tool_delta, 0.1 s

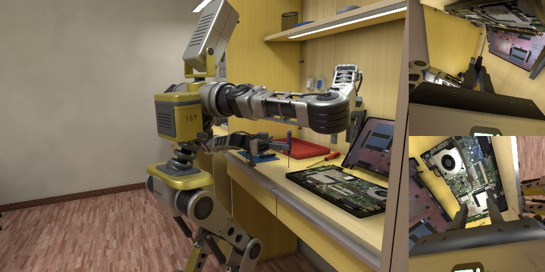R 438 226 847, -1 100 0, -99 -1 -15, 42. L 289 267 940, 82 0 -57, 57 0 82, 13. Base. Camera 399, -1 22 98, 100 5 0

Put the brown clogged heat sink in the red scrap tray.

R519491548501500490500 L502488476506500500487
